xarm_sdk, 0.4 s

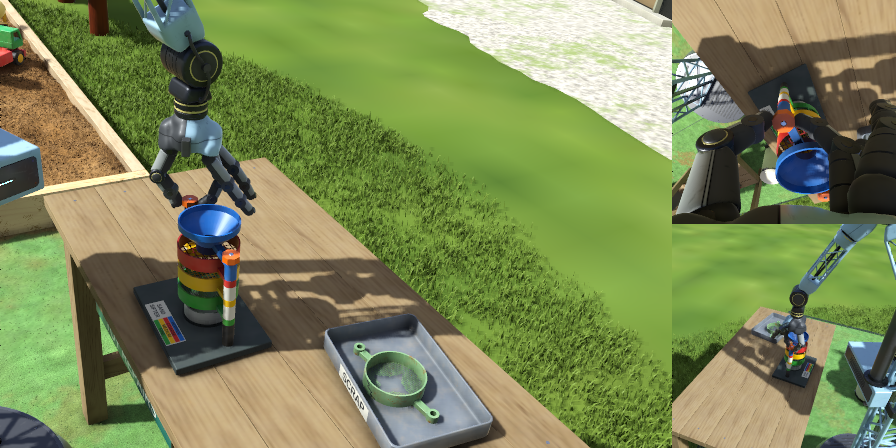R 305 450 983, 0 0 -100, 82 58 0, 26, tips 0 -26 175, 30 114 166, 0 23 178, -30 115 166. Base. Camera 1096 -392 1652, -41 75 -52, 83 54 12
arm.set_servo_cartesian([305.4, 450.5, 983.1, -179.8, 0.0, 125.2])
arm.set_gripper_position(145)
arm.move_thumb(0.0, -26.1, 175.4)
arm.move_index(30.3, 113.6, 165.5)
arm.move_middle(0.0, 23.2, 177.7)
arm.move_ring(-30.3, 114.7, 165.5)
base.move(0.0, 0.0, 0.0)

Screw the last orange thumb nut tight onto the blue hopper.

arm.set_servo_cartesian([304.9, 450.6, 983.9, -180.0, 0.3, 140.3])
arm.set_gripper_position(166)
arm.move_thumb(0.0, -29.0, 174.9)
arm.move_index(30.3, 116.7, 163.6)
arm.move_middle(0.0, 26.0, 177.3)
arm.move_ring(-30.3, 118.1, 162.8)
